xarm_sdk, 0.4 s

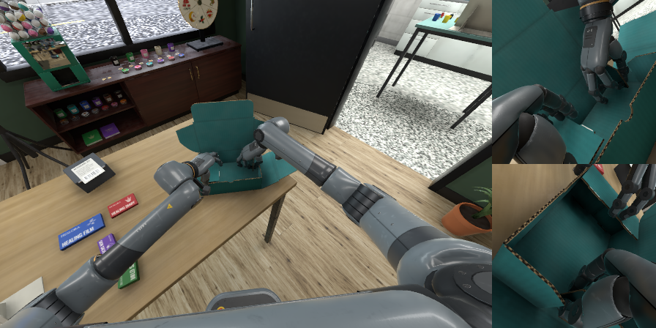R 620 -92 29, 14 -18 -97, 5 98 -18, 21, tips 28 45 120, 25 59 122, 6 106 126, -15 75 121. L 547 78 84, 21 -11 -97, -87 43 -24, 96, tips 18 10 122, 28 -96 126, 6 -108 124, -18 -107 121. Base. Head -6 50. Camera 123 -7 642, 64 -6 -77, -10 -100 0
right.set_servo_cartesian([620.3, -91.7, 29.2, -169.7, 8.7, 178.5])
right.set_gripper_position(183)
right.move_thumb(27.8, 45.2, 120.4)
right.move_index(24.6, 58.7, 121.9)
right.move_middle(5.6, 106.0, 125.9)
right.move_ring(-15.0, 74.6, 121.2)
left.set_servo_cartesian([546.9, 78.4, 84.3, -166.2, -0.3, -116.4])
left.set_gripper_position(850)
left.move_thumb(17.5, 10.3, 122.4)
left.move_index(28.1, -96.4, 125.8)
left.move_middle(5.6, -107.9, 124.5)
left.move_ring(-18.0, -107.1, 121.4)
base.move(0.0, 0.0, 0.0)
head.move(-5.6, 50.4)

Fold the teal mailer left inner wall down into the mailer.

right.set_servo_cartesian([619.9, -94.1, 18.9, -167.8, 7.9, 178.7])
right.set_gripper_position(50)
right.move_thumb(25.8, 60.9, 112.3)
right.move_index(23.7, 47.6, 117.7)
right.move_middle(5.6, 105.7, 126.8)
right.move_ring(-15.1, 74.5, 121.2)
left.set_servo_cartesian([542.8, 91.2, 78.0, -170.0, -0.6, -129.1])
left.move_thumb(16.9, 12.8, 122.2)
left.move_index(29.1, -105.5, 123.7)
left.move_middle(5.6, -106.8, 124.8)
left.move_ring(-18.4, -106.4, 121.4)
